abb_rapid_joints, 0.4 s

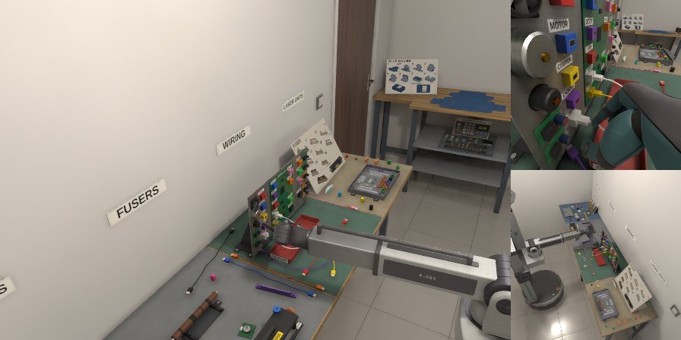R joints 4 90 199 -48 -67 120, 830 -191 952, 57 -16 -80, -20 -98 4, 8, tips 15 29 122, 15 66 123, 6 37 87, -8 31 78, -18 32 70. Torso joints 601. Base. Camera 373 1015 1964, 34 -81 -47, -93 -35 -6
MoveAbsJ [4.1,89.8,198.6,-48.2,-67.2,119.9], vmax, fine, tool0;
g_MoveTo 7.8;
Set_thumb [15.4,28.8,121.8];
Set_index [15.1,66.4,122.7];
Set_middle [6.1,36.8,86.8];
Set_ring [-8.3,31.2,78.0];
Set_little [-18.1,32.2,70.2];
Set_torso [601.4];
Set_base [0.0,0.0,0.0];

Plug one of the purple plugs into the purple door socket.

MoveAbsJ [4.0,89.9,262.6,-43.1,-79.5,106.6], vmax, fine, tool0;
g_MoveTo 8.2;
Set_thumb [15.4,28.9,121.9];
Set_index [15.0,66.6,123.0];
Set_middle [6.1,36.9,86.8];
Set_ring [-8.4,31.1,77.9];
Set_little [-17.4,32.3,70.4];
